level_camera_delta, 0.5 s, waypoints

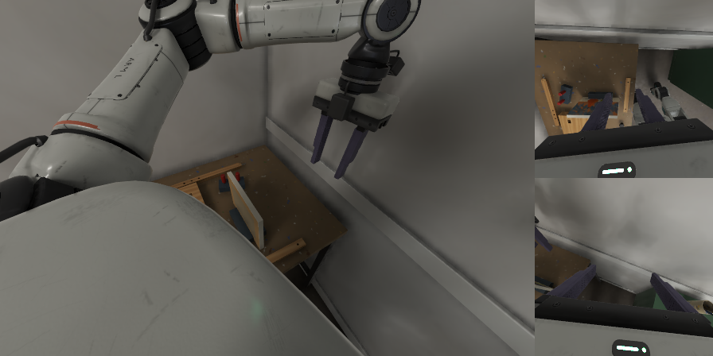R 299 104 -36, 46 77 45, 71 0 -71, 128. L 140 270 314, -7 100 -4, 64 1 -76, 56. Base. Head 45 45. Camera 1346, 0 71 71, 100 0 0

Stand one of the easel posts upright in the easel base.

L363573623497505504500 B500500500 E500500
